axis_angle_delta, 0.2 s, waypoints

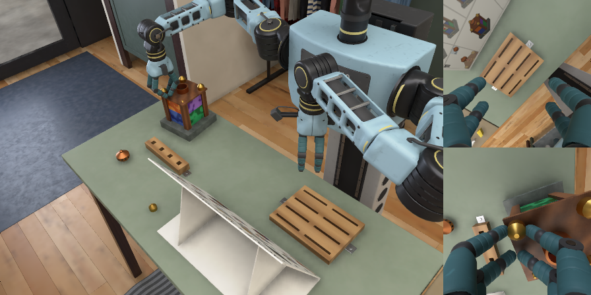R 278 -550 165, 0 2 -100, -99 17 0, 19, tips 18 -18 131, 19 17 131, -19 8 128, -19 -9 128. L 252 51 251, 0 0 -100, -78 -63 0, 79, tips 19 48 131, 19 -48 131, -19 -48 131, -19 48 131. Base. Camera 802 453 895, -43 -60 -67, -75 65 -10

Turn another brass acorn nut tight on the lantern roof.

right position: 0.5 -0.2 0.0; rotation: 0.00 0.00 -1.00 17.1; gripper: 0.3; thumb: 0.0 1.3 -0.6; index: 0.0 -2.1 -0.9; middle: 0.0 -1.1 -0.6; ring: 0.0 1.1 -0.5
left position: 0.0 0.0 0.0; gripper: 8.0; thumb: 0.0 0.0 0.0; index: 0.0 0.0 0.0; middle: 0.0 -0.1 0.0; ring: 0.0 0.1 0.0
base: 0.0 0.0 0.0
